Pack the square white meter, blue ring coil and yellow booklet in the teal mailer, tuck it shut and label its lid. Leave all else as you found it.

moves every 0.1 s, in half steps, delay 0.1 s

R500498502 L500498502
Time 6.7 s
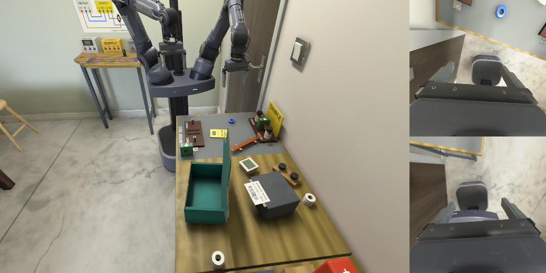C541 R460595497500600500406500467110e397518540 L540612490500600500406500467110e539526563

R500494502 L500494502
R500484502e500484500 L500484502e500486498
R498468502e500468500 L498468502e500468498
R498454502e500456500 L498452502e500456498
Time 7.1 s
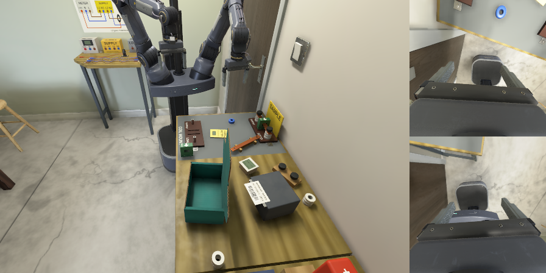C541 R460593497500600500406500467110e397518540 L540610490500600500406500467110e539525564

R498446502e500456500 L498444502e500454502
R500444502e500456500 L500444502e500454502
R500452502e500456500 L500454502e500456500
R500458502e502456498 L500458502e500458498
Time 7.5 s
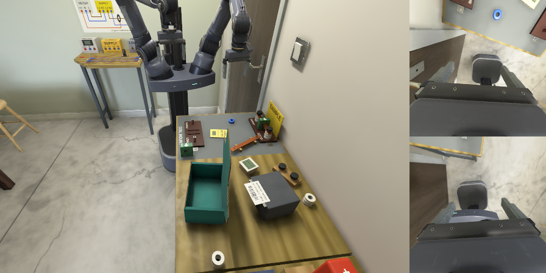C541 R460582498500600500406500467110e396509541 L540599490500600500406500467110e538516564

R500458502e502456498 L500456502e500458498
R498456502e500456498 L500454502e500458498
R498456502e500456498 L498456502e500458498
R498456502e500456500 L498458502e500458498
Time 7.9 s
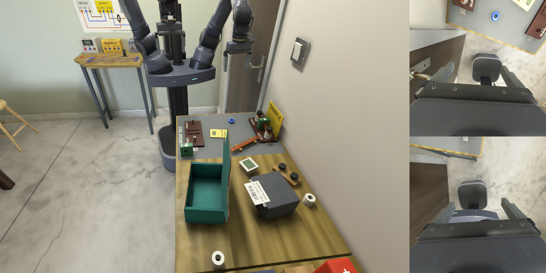C541 R460573497500600500406500467110e396500541 L540590490500600500406500467110e538507564

R500462502e502458498 L500462502e500458496
R500472502e504460496 L500472502e500462494
hold
hold
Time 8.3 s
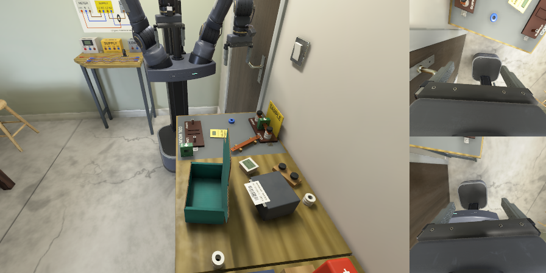C541 R460567497500600500406500467110e396491540 L540584490500600500406500467110e538498564

hold
hold
hold
hold
B501497502
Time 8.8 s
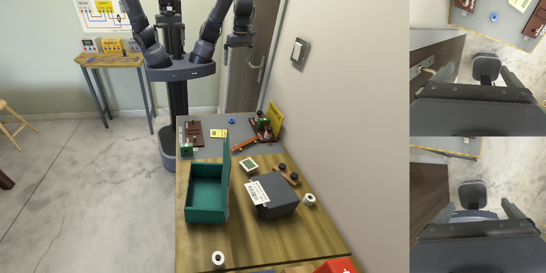C541 R460567497500600500406500467110e397490540 L540584490500600500406500467110e539498564

B502493505
L498498500 B504488508
B505484511
B507479515
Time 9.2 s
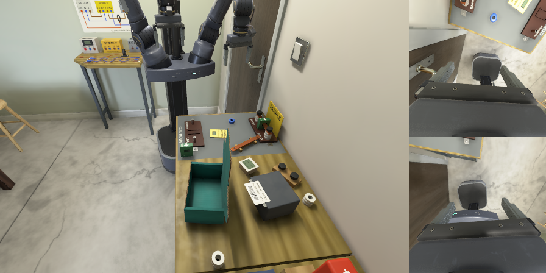C541 R459567496500600500406500466110e395490538 L540584490500600500406500466110e537498563

B508474519
B510469521
B511465524
B513461527
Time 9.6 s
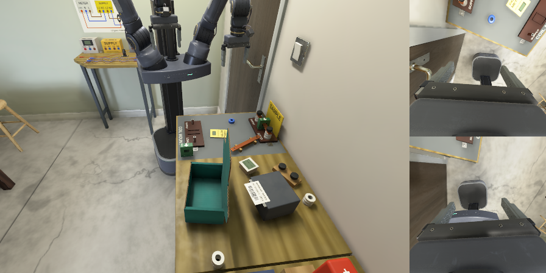C541 R455567490500600500408500461110e389490528 L536584487500600500408500461110e530498560

B515456531
B516452533
B517449535
B518447537
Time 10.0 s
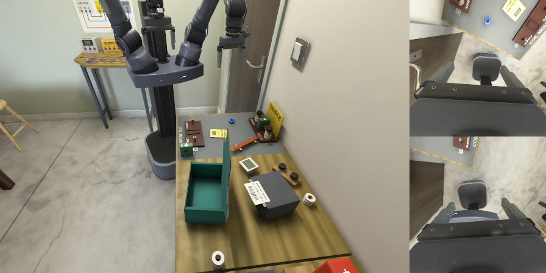C541 R450567478500600500412500453110e381490511 L530584483500600500412500453110e517498555

B520443540
B521440543
B523436545
B523435546
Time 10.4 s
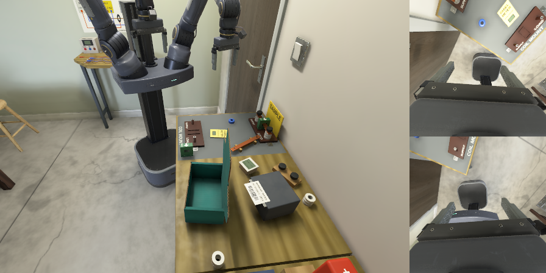C541 R444567463500600500418500443110e371490488 L523584476500600500418500443110e502498547

B524432548
B524432548
B525429550
B526427551
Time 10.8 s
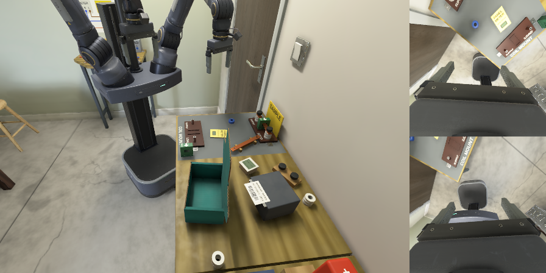C541 R439567443500600500426500433110e364490458 L516584467500600500426500433110e486498534

B526427551
B527426552
B527425553
B527425553
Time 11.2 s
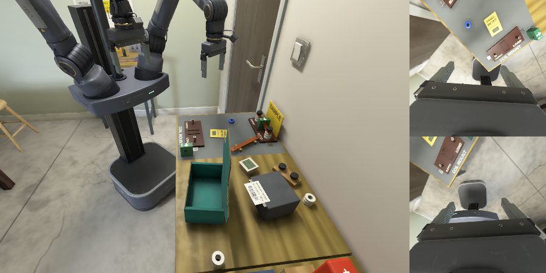C541 R436567421500600500437500423110e360490425 L509584457500600500437500423110e470498518

B527425553
B527426552
B526427552
B526427552
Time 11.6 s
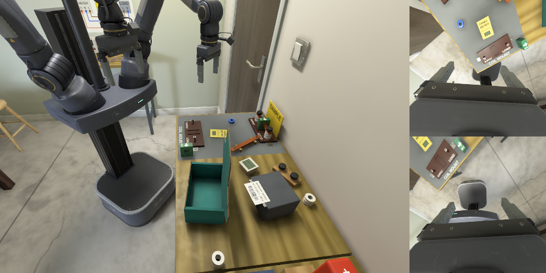C541 R437567399500600500449500414110e362490391 L504584445500600500449500414110e456498500

B524431549
B525430549
B523434546
B522436544
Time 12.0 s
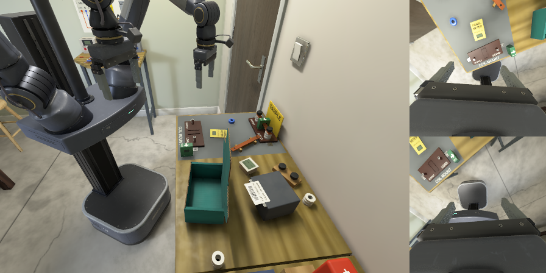C541 R442567378500600500462500407110e368490359 L501584433500600500462500407110e445498481

B521438543
B521441542
L498498500 B520445539
B519446538
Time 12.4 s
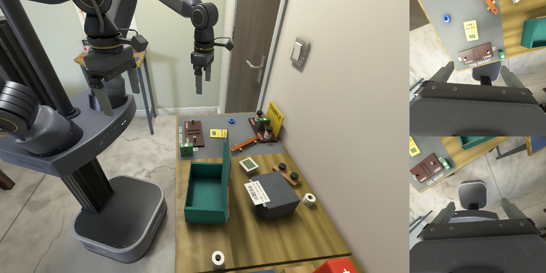C541 R448567360500600500474500403110e377490333 L500584422500600500474500403110e438498463

B517451534
B515454532
B513459529
B512462527
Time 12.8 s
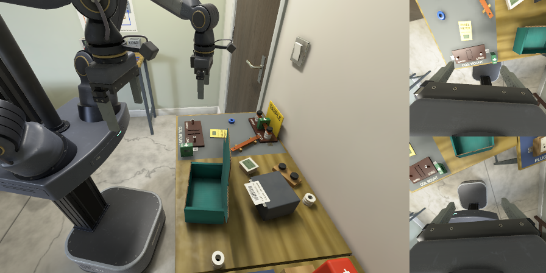C541 R455567346500600500484500401110e387490312 L500584414500600500484500401110e434498448

B511467523
B510471520
B508476517
B506481514
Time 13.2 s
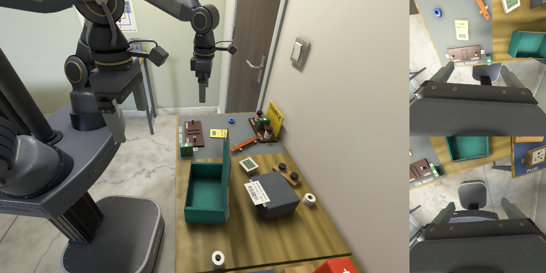C541 R460567338500600500491500400110e394490299 L500584408500600500491500400110e433498437

B505485511
B503490507
B502494503
hold
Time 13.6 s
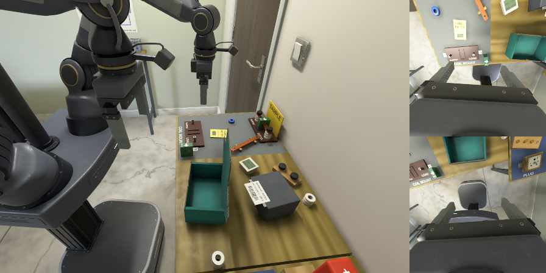C541 R462567334500600500494500400110e398490293 L501584405500600500494500400110e432498433

hold
hold
hold
hold
